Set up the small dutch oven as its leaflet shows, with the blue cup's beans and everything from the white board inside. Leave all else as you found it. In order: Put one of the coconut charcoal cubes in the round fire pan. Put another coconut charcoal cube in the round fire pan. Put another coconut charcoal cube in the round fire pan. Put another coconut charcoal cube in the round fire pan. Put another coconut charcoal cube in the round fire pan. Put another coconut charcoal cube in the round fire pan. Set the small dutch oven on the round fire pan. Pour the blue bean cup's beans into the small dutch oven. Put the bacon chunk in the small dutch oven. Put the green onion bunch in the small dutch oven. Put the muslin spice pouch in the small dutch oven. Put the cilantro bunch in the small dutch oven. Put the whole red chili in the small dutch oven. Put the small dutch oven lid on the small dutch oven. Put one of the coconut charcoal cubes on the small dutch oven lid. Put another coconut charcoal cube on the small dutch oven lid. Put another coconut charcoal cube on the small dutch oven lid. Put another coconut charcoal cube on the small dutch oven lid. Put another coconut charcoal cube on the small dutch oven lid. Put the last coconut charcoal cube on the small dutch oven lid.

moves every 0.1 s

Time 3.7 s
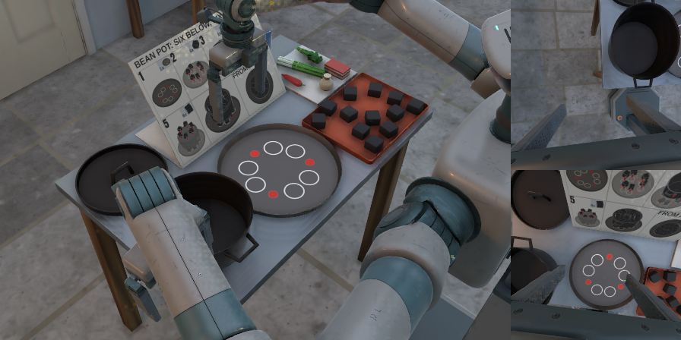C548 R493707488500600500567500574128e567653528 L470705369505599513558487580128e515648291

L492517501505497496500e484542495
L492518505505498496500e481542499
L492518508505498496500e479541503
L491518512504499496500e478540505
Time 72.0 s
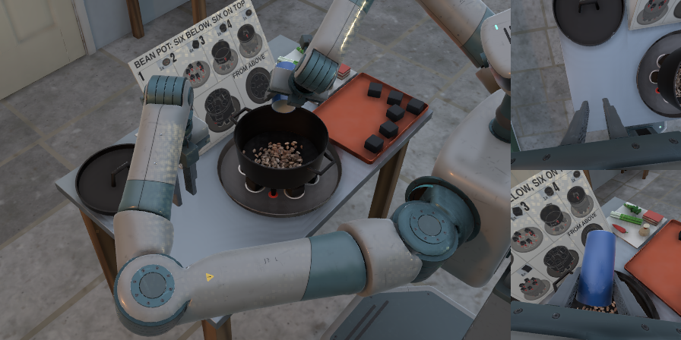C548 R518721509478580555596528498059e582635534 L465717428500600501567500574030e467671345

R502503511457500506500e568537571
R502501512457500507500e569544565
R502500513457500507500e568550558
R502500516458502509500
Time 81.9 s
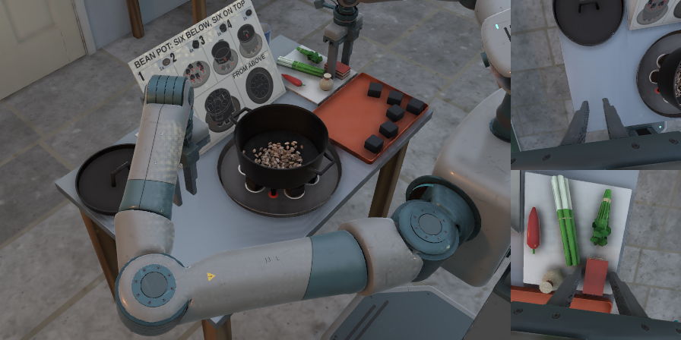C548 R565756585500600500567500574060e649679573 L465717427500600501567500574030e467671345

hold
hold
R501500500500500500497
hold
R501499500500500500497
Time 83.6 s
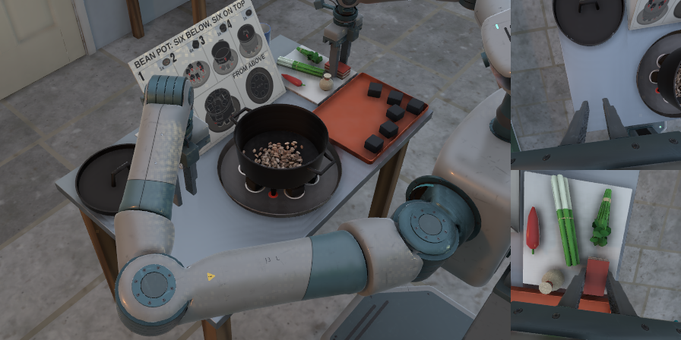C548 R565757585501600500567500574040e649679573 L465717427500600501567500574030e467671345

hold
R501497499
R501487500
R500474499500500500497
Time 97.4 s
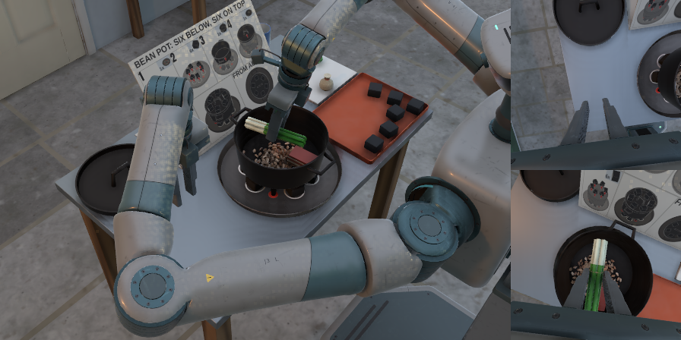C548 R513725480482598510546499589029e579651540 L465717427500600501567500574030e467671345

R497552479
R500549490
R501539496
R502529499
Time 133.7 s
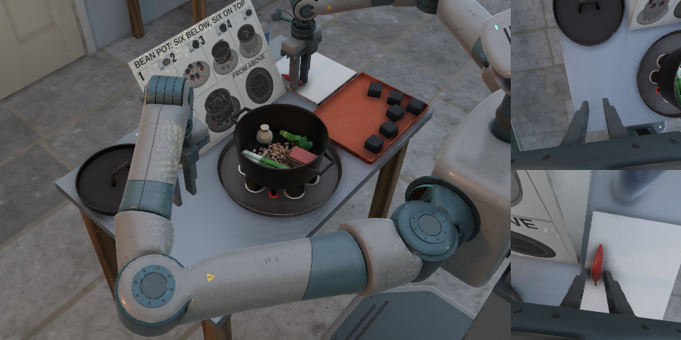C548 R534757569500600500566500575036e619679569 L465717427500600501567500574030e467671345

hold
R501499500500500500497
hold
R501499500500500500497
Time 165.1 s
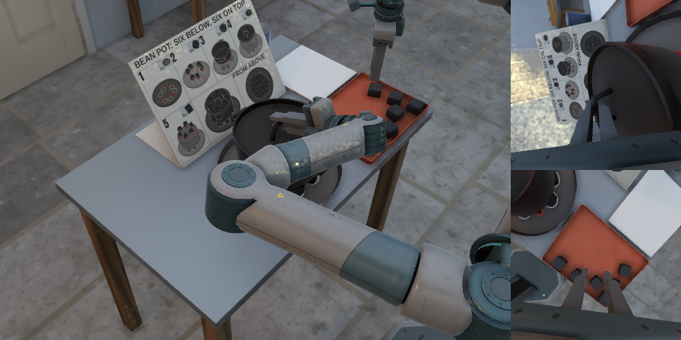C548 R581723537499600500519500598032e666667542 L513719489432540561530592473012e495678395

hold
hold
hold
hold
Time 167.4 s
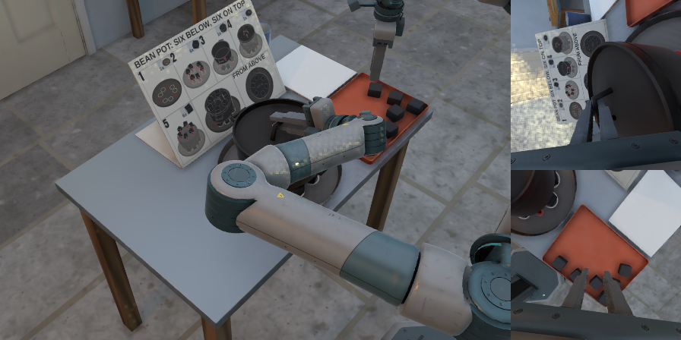C548 R581723537499600500519500598032e666667542 L513719489432540561530592473012e495678395

hold
hold
hold
hold
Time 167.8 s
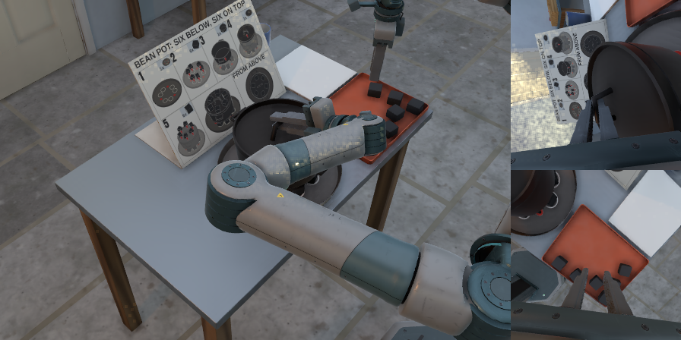C548 R581723537499600500519500598032e666667542 L513719489432540561530592473012e495678395

hold
hold
hold
hold
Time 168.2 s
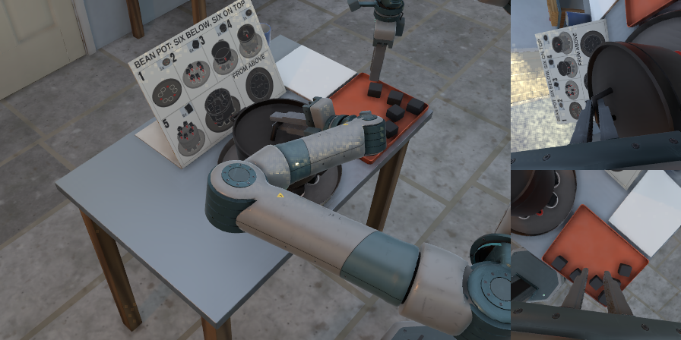C548 R581723537499600500519500598032e666667542 L513719489432540561530592473012e495678395

hold
hold
hold
hold
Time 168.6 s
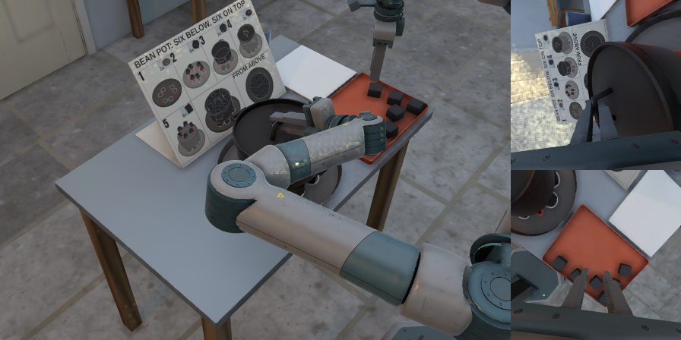C548 R581723537499600500519500598032e666667542 L513719489432540561530592473012e495678395

hold
hold
hold
hold
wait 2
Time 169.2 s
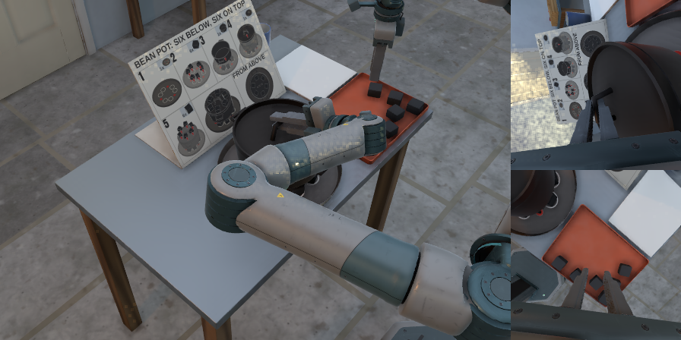C548 R581723537499600500519500598032e666667542 L513719489432540561530592473012e495678395

hold
hold
hold
hold
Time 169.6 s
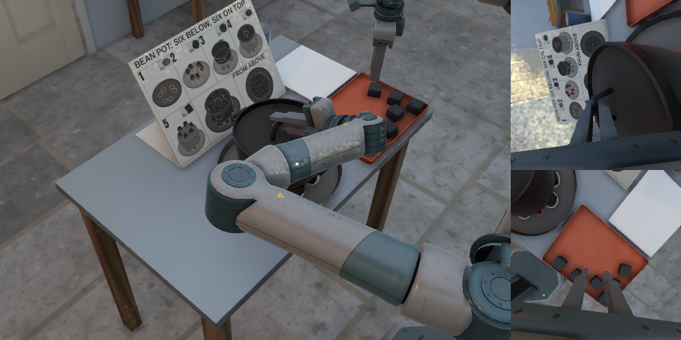C548 R581723537499600500519500598032e666667542 L513719489432540561530592473012e495678395

hold
hold
hold
hold
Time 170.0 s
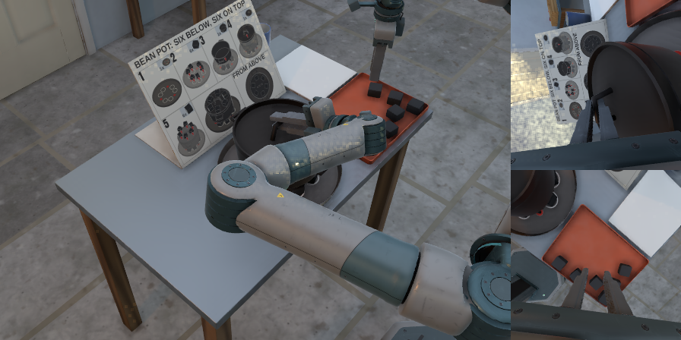C548 R581723537499600500519500598032e666667542 L513719489432540561530592473012e495678395

hold
hold
hold
hold
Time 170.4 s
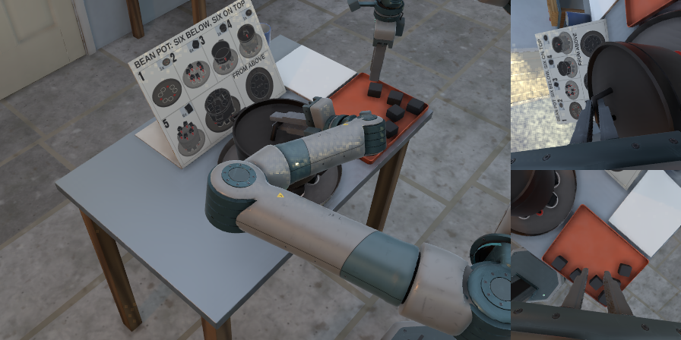C548 R581723537499600500519500598032e666667542 L513719489432540561530592473012e495678395

hold
hold
R501498498500500500522 L500499499500500499516
hold
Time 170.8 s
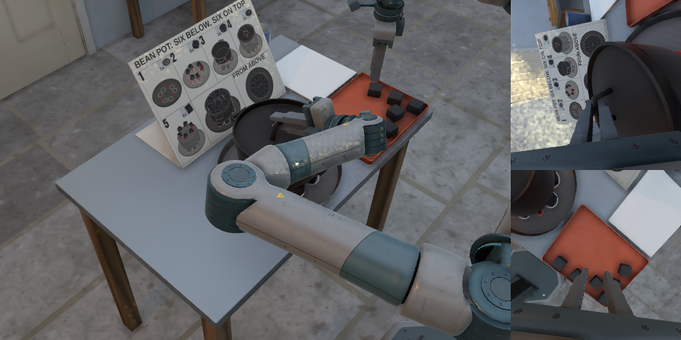C548 R581723537499600500519500598047e666667542 L513719489432540561530591473012e495678395

hold
hold
R499500499 L500502498500500500500
R499503494500503500500 L507497492
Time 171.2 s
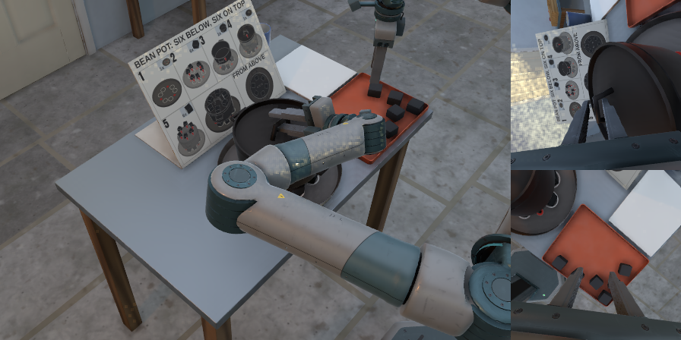C548 R581723537499600500519500598054e665667542 L513719489432541561530591473028e495678395

R500507487500506500500 L515491484
R501513477500511500500 L516485473
R501518468500515500500 L510480463
R500523462500519500500 L490481458e485485465
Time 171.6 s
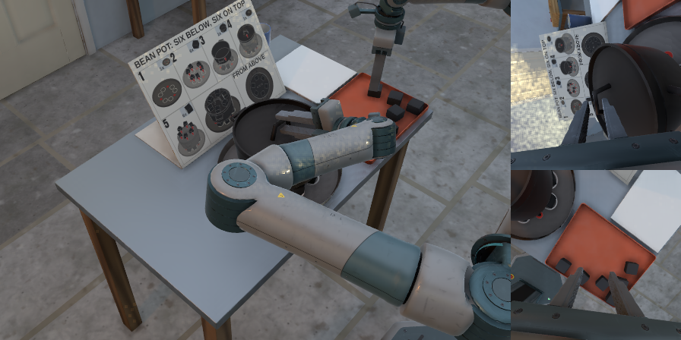C548 R581726531499600500529500596054e665668542 L517716483432540561530592473028e494677394

R500526458500521500500 L468484456
R500527456500522500500 L449488456
R500528455500523500500 L441489457
R500527456500522500500 L438490458
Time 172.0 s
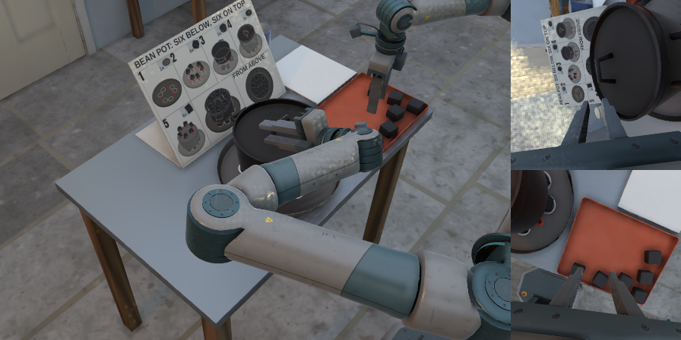C548 R581735518500600501550500587054e662670543 L505711470432540561530591473028e487673374

R501525459500521500500 L438489458e486498410
R502521466499517500500 L438489458e492499411
R501516473499513500500 L437489458e498499413
R501510483499509500500 L437489458e503501416
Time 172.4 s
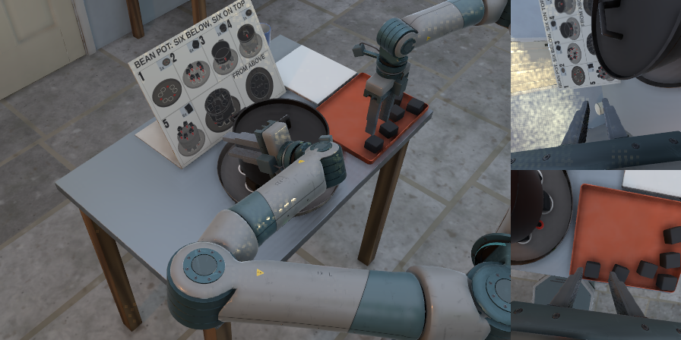C548 R581742507500600501567500575054e658673543 L485708457432541561530591473028e484673346

R501506490 L438490458
L439489459
R501500498 L442489460
L450491466
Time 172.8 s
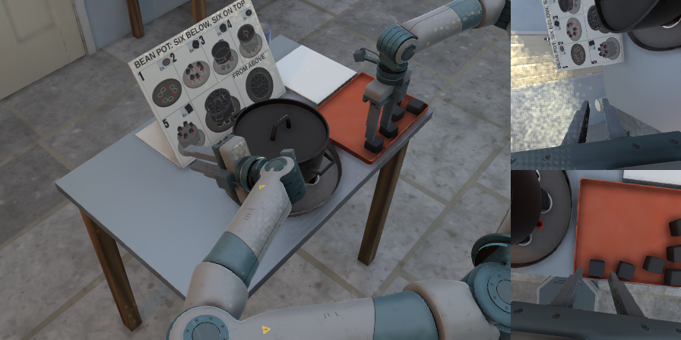C548 R581744505500600500570500572054e657673543 L466705444432541561530591473028e487674322

L461493473
L475494483
L487496491
hold
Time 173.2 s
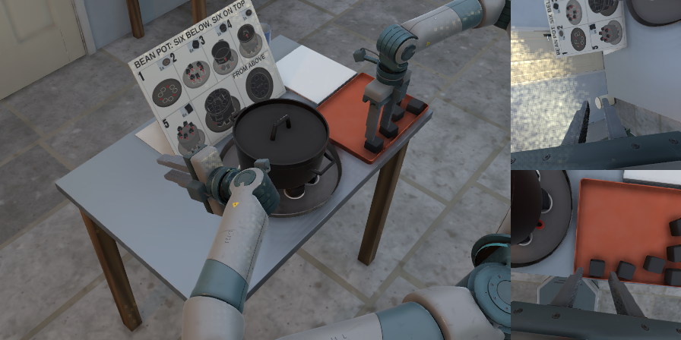C548 R581744505500600500570500572054e657673543 L456704437432541561530591473028e490675312

hold
hold
hold
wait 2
L502500501
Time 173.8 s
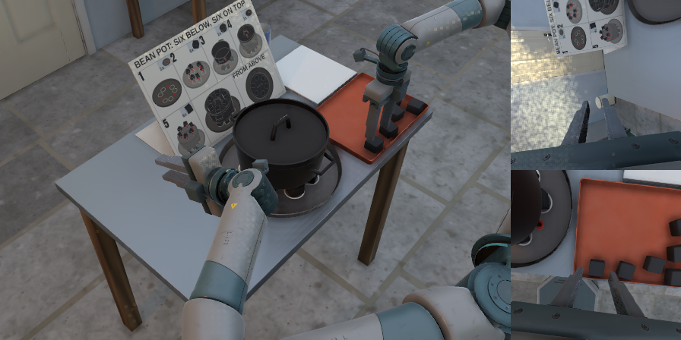C548 R581744505500600500570500572054e657673543 L455704437432540561530591473028e490675311

hold
hold
hold
R501508501500499500500
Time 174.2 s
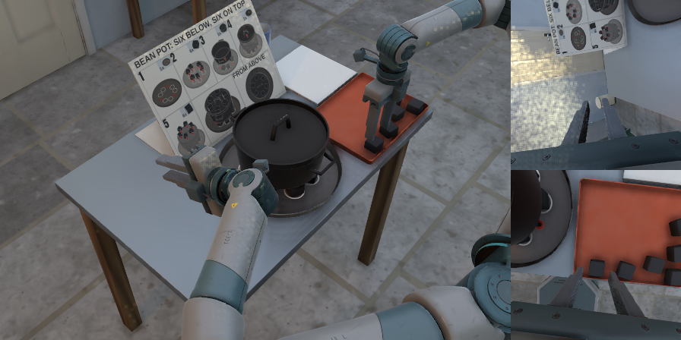C548 R581744505500600500570500572054e657673543 L455704437432540561530591473028e490675312

R502517502
R502526502e499513501
R501530502e499512501
R501528500e497513501 Le500497501
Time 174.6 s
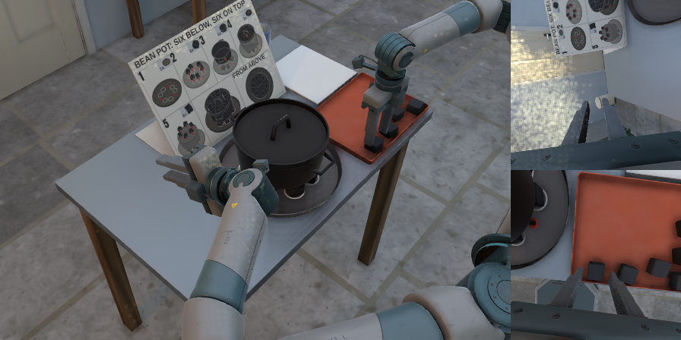C548 R581751505500600500569500572054e657676543 L455704437432541561530591473028e490676312

R501522500
R501513499
hold
R501502500
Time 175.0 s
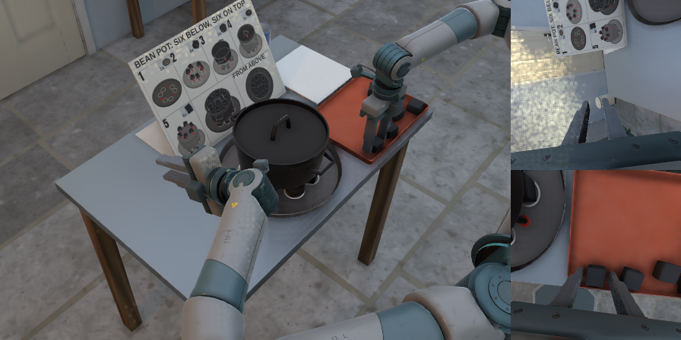C548 R581756505500600500569500572054e657679543 L455704437432540561530591473028e490675312

hold
hold
hold
hold
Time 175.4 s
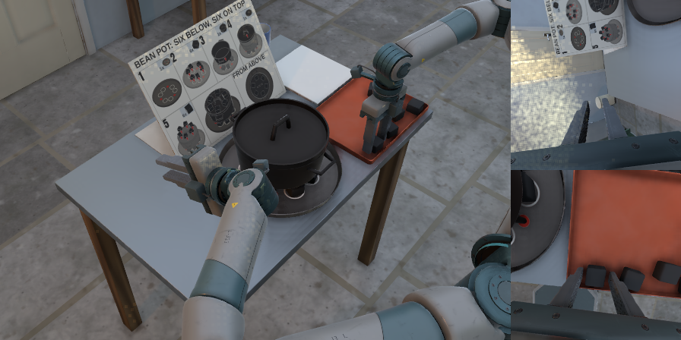C548 R581757506500600500569500572054e657679543 L455704437432541561530591473028e490675312

hold
R501499499500500500460
R501499499500500500460
R501499500500500500460
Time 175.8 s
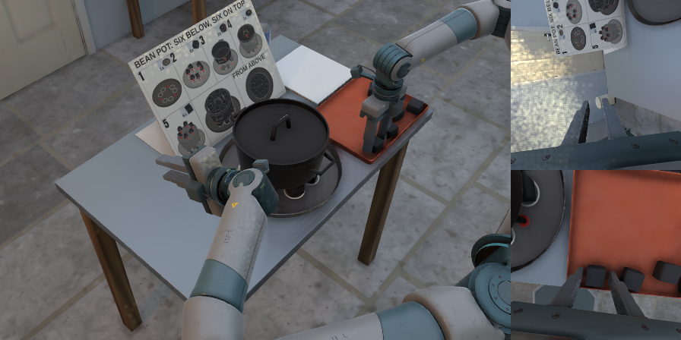C548 R581757505500600500569500572054e657679543 L455704437432541561530591473028e490675312

hold
hold
R501499500500500500490
R501497499500500500490
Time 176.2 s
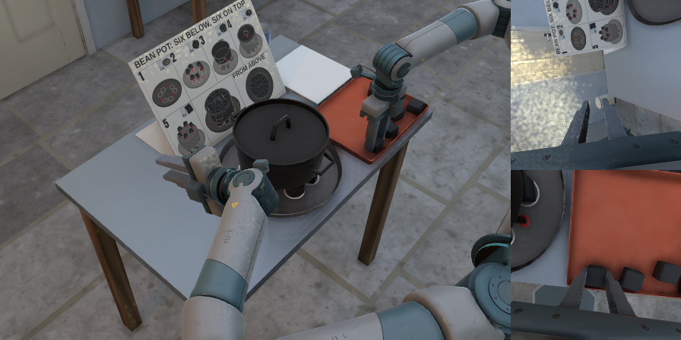C548 R581757506500600500569500572037e657679543 L455704437432541561530591473028e490675312

R501487499500500500490
R500474499
R497457500
R494445499
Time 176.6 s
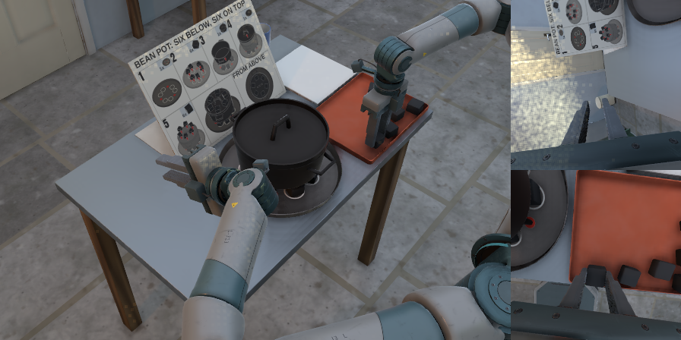C548 R581750505500600500569500572037e657676543 L455704437432540561530591473028e490675312

R487437499500499500500e487466494
R480434497e481463492
R473435497
R466437496
